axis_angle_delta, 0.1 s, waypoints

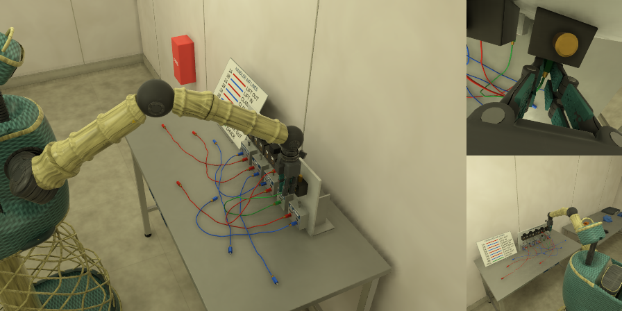R 860 -582 207, 0 -1 -100, -14 -99 1, 13. Base. Camera 4 -1569 1368, 42 67 -61, 85 -53 0

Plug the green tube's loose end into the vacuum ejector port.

position: -0.1 0.0 0.1; rotation: -0.54 0.83 -0.12 0.2; gripper: 2.9
base: 0.0 0.0 0.0
